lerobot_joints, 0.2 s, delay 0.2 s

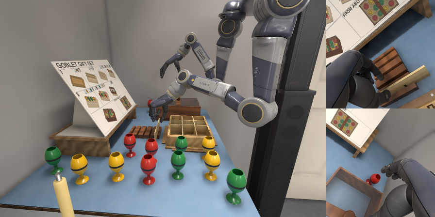R joints 28 12 -5 132 15 -108 -13, 383 -277 253, 0 0 -100, 100 0 0, 96, tips 15 -12 123, 21 106 124, 4 106 125, -13 107 122, -28 104 102. L joints -4 5 -39 96 -26 -69 46, 437 4 78, 9 0 -100, -100 0 -9, 10, tips 15 -29 124, 16 -65 125, 6 -43 75, -10 -40 66, -21 -39 59. Torso joints 684. Base. Camera 340 719 364, 9 -95 -30, -100 -9 -1
{"right_j1.pos": 28.3, "right_j2.pos": 12.3, "right_j3.pos": -5.4, "right_j4.pos": 131.6, "right_j5.pos": 15.2, "right_j6.pos": -108.4, "right_j7.pos": -13.3, "right_grip.pos": 100, "right_thumb_x.pos": 14.9, "right_thumb_y.pos": -12.0, "right_thumb_z.pos": 123.1, "right_index_x.pos": 21.1, "right_index_y.pos": 105.6, "right_index_z.pos": 124.2, "right_middle_x.pos": 3.9, "right_middle_y.pos": 106.3, "right_middle_z.pos": 125.3, "right_ring_x.pos": -12.6, "right_ring_y.pos": 106.7, "right_ring_z.pos": 121.6, "right_little_x.pos": -28.2, "right_little_y.pos": 104.4, "right_little_z.pos": 102.2, "left_j1.pos": -4.3, "left_j2.pos": 5.3, "left_j3.pos": -38.8, "left_j4.pos": 95.6, "left_j5.pos": -26.2, "left_j6.pos": -69.1, "left_j7.pos": 46.3, "left_grip.pos": 11, "left_thumb_x.pos": 15.4, "left_thumb_y.pos": -28.9, "left_thumb_z.pos": 123.9, "left_index_x.pos": 15.5, "left_index_y.pos": -65.2, "left_index_z.pos": 125.1, "left_middle_x.pos": 5.9, "left_middle_y.pos": -43.3, "left_middle_z.pos": 74.5, "left_ring_x.pos": -9.7, "left_ring_y.pos": -39.7, "left_ring_z.pos": 65.7, "left_little_x.pos": -21.4, "left_little_y.pos": -39.0, "left_little_z.pos": 59.4, "t1.pos": 683.8, "forward.pos": 0.0, "left.pos": 0.0, "turn_left.pos": 0.0}

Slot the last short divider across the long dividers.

{"right_j1.pos": 28.3, "right_j2.pos": 12.4, "right_j3.pos": -5.4, "right_j4.pos": 131.6, "right_j5.pos": 15.2, "right_j6.pos": -108.4, "right_j7.pos": -13.3, "right_grip.pos": 100, "right_thumb_x.pos": 14.9, "right_thumb_y.pos": -12.0, "right_thumb_z.pos": 123.1, "right_index_x.pos": 21.1, "right_index_y.pos": 105.6, "right_index_z.pos": 124.3, "right_middle_x.pos": 3.9, "right_middle_y.pos": 106.3, "right_middle_z.pos": 125.3, "right_ring_x.pos": -12.6, "right_ring_y.pos": 106.7, "right_ring_z.pos": 121.6, "right_little_x.pos": -28.2, "right_little_y.pos": 104.3, "right_little_z.pos": 102.2, "left_j1.pos": -4.4, "left_j2.pos": 4.8, "left_j3.pos": -38.7, "left_j4.pos": 92.8, "left_j5.pos": -27.3, "left_j6.pos": -66.5, "left_j7.pos": 48.3, "left_grip.pos": 5, "left_thumb_x.pos": 15.4, "left_thumb_y.pos": -32.9, "left_thumb_z.pos": 123.9, "left_index_x.pos": 15.5, "left_index_y.pos": -61.2, "left_index_z.pos": 125.1, "left_middle_x.pos": 6.2, "left_middle_y.pos": -43.2, "left_middle_z.pos": 74.1, "left_ring_x.pos": -9.7, "left_ring_y.pos": -39.7, "left_ring_z.pos": 65.7, "left_little_x.pos": -21.1, "left_little_y.pos": -39.1, "left_little_z.pos": 59.0, "t1.pos": 683.8, "forward.pos": -0.1, "left.pos": 0.1, "turn_left.pos": 0.0}
